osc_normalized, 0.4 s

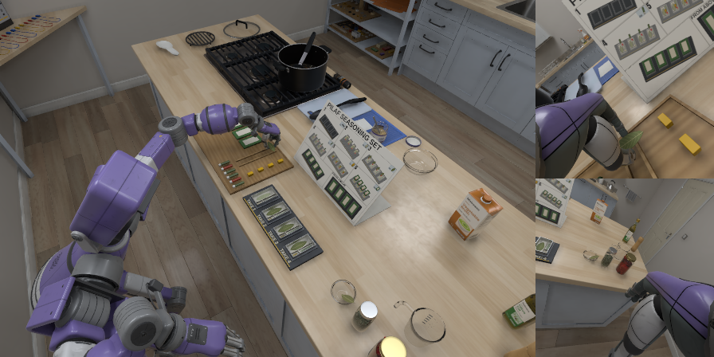R 414 -270 1170, 0 0 -100, 100 0 0, 96, tips 15 -12 123, 21 106 124, 4 106 125, -13 107 122. L 547 590 962, -1 1 -100, -92 -39 1, 10, tips 15 -30 124, 15 -66 125, 6 -44 70, -10 -40 62. Base. Camera 539 -464 1953, 0 66 -75, 100 0 0

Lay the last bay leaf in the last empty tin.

[0.000, 0.000, 0.000, 0.000, 0.000, 0.000, -1.00, 0.000, 0.000, 0.000, 0.000, 0.000, 0.000, 0.000, 0.000, 0.000, 0.000, 0.000, 0.000, -0.029, -0.283, 0.067, 0.018, 0.052, -0.424, 1.00, 0.000, 0.000, 0.000, 0.000, 0.000, 0.000, 0.000, 0.000, 0.000, 0.000, -0.006, 0.000, 0.000, 0.000, 0.000]
